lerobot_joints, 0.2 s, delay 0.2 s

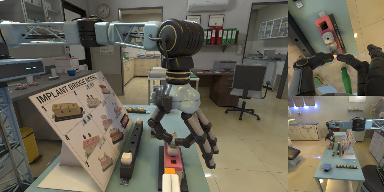R joints -25 88 -82 65 85 83 -22, 908 -93 969, 0 0 -100, 95 -31 0, 7, tips 0 -19 157, 30 101 173, 0 12 160, -30 102 173. Torso joints 644. Camera 916 -481 1224, -23 93 -29, 97 23 -1
{"j1.pos": -24.8, "j2.pos": 88.1, "j3.pos": -81.9, "j4.pos": 65.5, "j5.pos": 84.7, "j6.pos": 83.4, "j7.pos": -22.3, "grip.pos": 5, "thumb_x.pos": 0.0, "thumb_y.pos": -18.7, "thumb_z.pos": 157.5, "index_x.pos": 30.3, "index_y.pos": 101.5, "index_z.pos": 172.5, "middle_x.pos": 0.0, "middle_y.pos": 11.8, "middle_z.pos": 160.1, "ring_x.pos": -30.3, "ring_y.pos": 101.6, "ring_z.pos": 172.9, "t1.pos": 643.9}

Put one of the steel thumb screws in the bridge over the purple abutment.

{"j1.pos": -24.6, "j2.pos": 87.3, "j3.pos": -80.3, "j4.pos": 65.7, "j5.pos": 83.4, "j6.pos": 82.4, "j7.pos": 11.9, "grip.pos": 0, "thumb_x.pos": 0.0, "thumb_y.pos": -15.6, "thumb_z.pos": 155.8, "index_x.pos": 30.3, "index_y.pos": 102.0, "index_z.pos": 172.1, "middle_x.pos": 0.0, "middle_y.pos": 6.7, "middle_z.pos": 158.3, "ring_x.pos": -30.3, "ring_y.pos": 101.9, "ring_z.pos": 172.7, "t1.pos": 643.8}
